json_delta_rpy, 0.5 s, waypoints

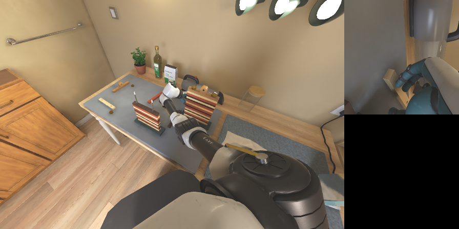R 531 -448 57, -57 -40 -71, 68 -72 -14, 35, tips 15 22 125, 23 71 126, 7 72 126, -10 40 66, -21 39 59. Base. Head -29 49. Camera 80 -41 666, 55 -31 -78, -48 -88 2

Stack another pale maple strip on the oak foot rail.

{"arm": {"position": {"x": 21.1, "y": 28.4, "z": 0.0}, "rotation": {"roll": 6.3, "pitch": -3.7, "yaw": -0.4}, "grip": 0.37, "thumb": {"thumb_x": 0.2, "thumb_y": 1.0, "thumb_z": -1.0}, "index": {"index_x": 2.0, "index_y": 2.0, "index_z": 0.0}, "middle": {"middle_x": 0.0, "middle_y": 0.1, "middle_z": 0.0}, "ring": {"ring_x": -0.1, "ring_y": -0.1, "ring_z": -0.2}, "little": {"little_x": 0.3, "little_y": 0.0, "little_z": 0.1}}, "base": {"forward": -0.1, "left": 0.2, "turn_left": 0.0}}
